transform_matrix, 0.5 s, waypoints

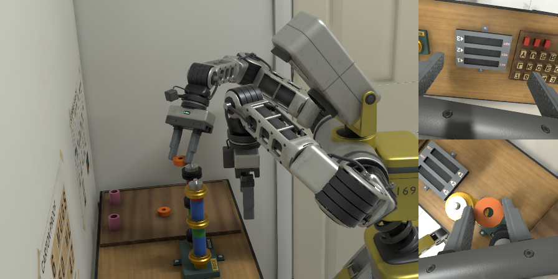R 450 -43 299, 29 47 -83, 85 -52 0, 37. L 305 245 322, 0 0 -100, 0 100 0, 110. Base. Camera 363 1465 945, 1 -93 -37, -100 1 -5
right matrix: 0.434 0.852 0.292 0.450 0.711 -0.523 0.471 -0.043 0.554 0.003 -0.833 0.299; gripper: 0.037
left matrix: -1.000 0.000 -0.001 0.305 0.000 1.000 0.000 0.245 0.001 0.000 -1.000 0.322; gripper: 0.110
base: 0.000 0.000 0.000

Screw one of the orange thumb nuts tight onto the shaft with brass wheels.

right matrix: 0.330 0.917 0.224 0.415 0.760 -0.399 0.514 0.006 0.561 0.001 -0.828 0.297; gripper: 0.027
left matrix: -1.000 0.000 0.000 0.306 0.000 1.000 0.000 0.244 0.000 0.000 -1.000 0.322
